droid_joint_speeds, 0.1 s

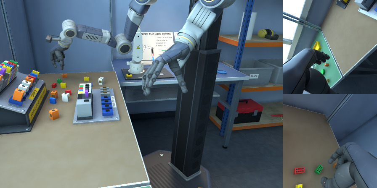R joints 62 31 -55 87 -7 -88 60, 475 -462 903, -1 -1 -100, 37 -93 0, 23, tips 15 21 124, 15 73 125, 7 44 74, -10 40 66, -21 39 60. L joints -81 30 116 142 0 -93 -78, 341 279 1004, 15 36 -92, -92 38 0, 96, tips 15 12 123, 21 -106 124, 4 -106 125, -13 -107 122, -28 -104 102. Torso joints 659. Base. Camera 727 716 1244, -52 -75 -40, -83 56 3

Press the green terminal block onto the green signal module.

[-0.11, -0.04, 0.12, -0.51, -0.15, 0.29, 0.42, 0.75, 0.000, 0.000, 0.000, 0.000, 0.000, 0.000, 0.000, 0.000, 0.000, 0.000, 0.000, 0.000, 0.000, 0.000, 0.000, 0.00, 0.00, 0.01, 0.00, 0.00, 0.00, 0.00, 0.00, 0.000, 0.000, 0.000, 0.000, 0.000, 0.000, 0.000, 0.000, 0.000, 0.000, 0.000, 0.000, 0.000, 0.000, 0.000, 0.000, 0.000, 0.000, 0.00]
